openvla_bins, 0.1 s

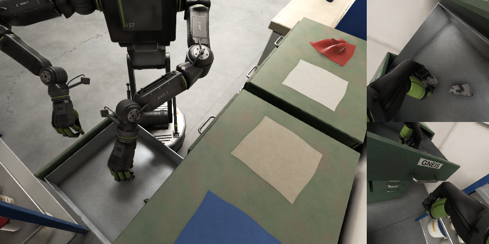R -407 39 768, 8 64 76, 18 74 -65, 0, tips 13 41 123, 22 48 125, 4 51 125, -12 51 122, -28 53 109. L -195 164 674, 13 63 77, 46 -72 52, 22, tips 15 -30 124, 21 -69 125, 4 -65 125, -12 -60 122, -28 -63 109. Camera 683, 6 -56 -83

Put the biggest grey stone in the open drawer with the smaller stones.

128 128 128 128 128 128 0 128 128 128 128 128 128 128 128 128 128 128 128 128 128 128 128 128 128 128 128 128 84 128 133 128 128 124 128 128 124 128 128 124 128 128 124 128
